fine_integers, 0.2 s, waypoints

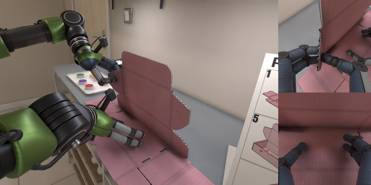R 487 -30 22, 83 -2 -56, 5 -99 11, 80, tips 0 -49 146, 12 47 147, -12 47 146. L 524 102 116, 59 -47 -66, -73 -66 -17, 0, tips 0 0 125, 12 -15 129, -12 -13 132. Base. Camera 277 -332 313, 56 71 -42, 80 -60 5
48674,-2984,2231,27070,1491,14259,7962,0,-4941,14552,1151,4719,14653,-1151,4743,14643,52414,10155,11589,24395,-11891,11916,0,0,-32,12515,1151,-1487,12914,-1152,-1322,13185,0,0,0

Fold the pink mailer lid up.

48704,-3074,1319,26999,1798,13859,8899,0,-5748,14551,1151,4774,14653,-1151,4706,14627,50972,10400,10943,23344,-14766,12373,0,0,-1227,11517,1151,-461,12491,-1152,491,11749,-13,-60,-4
